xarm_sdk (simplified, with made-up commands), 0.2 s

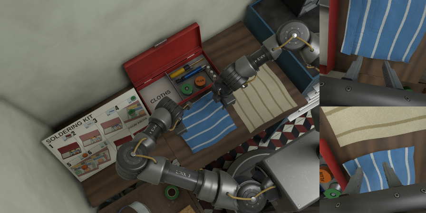R 448 93 68, 0 7 -100, -100 -2 0, 46. L 446 312 70, 0 -7 -100, -100 -1 0, 46. Base. Camera 76 415 1428, 35 -6 -94, -49 -86 -13
right.set_servo_cartesian([448.4, 92.8, 68.5, 180.0, 4.0, -89.0])
right.set_gripper_position(356)
left.set_servo_cartesian([446.3, 312.1, 69.9, 179.8, -4.3, -89.3])
left.set_gripper_position(356)
base.move(0.0, 0.0, 0.0)

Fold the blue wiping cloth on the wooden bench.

right.set_servo_cartesian([439.5, 93.0, 68.3, 180.2, 3.9, -89.0])
left.set_servo_cartesian([438.4, 311.3, 68.7, 180.0, -4.3, -89.3])
